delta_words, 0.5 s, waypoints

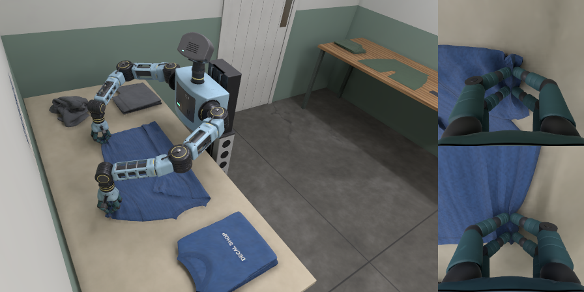R -522 1134 1320, 0 100 0, -83 0 -55, 0, tips 19 -9 129, 19 6 128, -19 8 129, -19 -7 129. L -352 1134 864, 0 100 -1, -100 0 -5, 0, tips 19 9 128, 19 -6 127, -19 -8 128, -19 8 128. Base. Camera 1148, 7 64 77, 99 -12 0

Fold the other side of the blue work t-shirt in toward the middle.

R right 1 up 6 away 1 tipnear 1 tipleft 1t500526483i500464471m500462469r500537469 L right 2 up 18 away 2 ccw 1t500474483i500535471m500537470r500463470 B500500500
